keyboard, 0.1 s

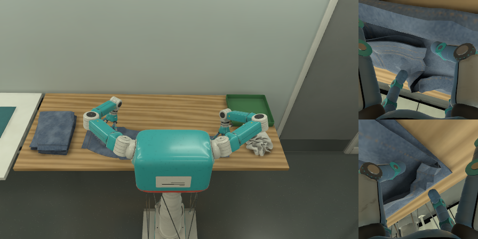R 383 1596 1363, 2 91 -42, 2 -42 -91, 49, tips 0 -32 123, 91 0 113, 0 31 123, -94 0 110. L -443 1585 1461, -28 91 -29, 64 40 66, 50, tips 0 32 123, 90 0 114, 0 -32 123, -93 0 112. Base. Camera 1643, 3 71 70, 100 -4 0

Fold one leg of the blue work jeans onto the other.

R> index 1 0 -1 L> f1 w1
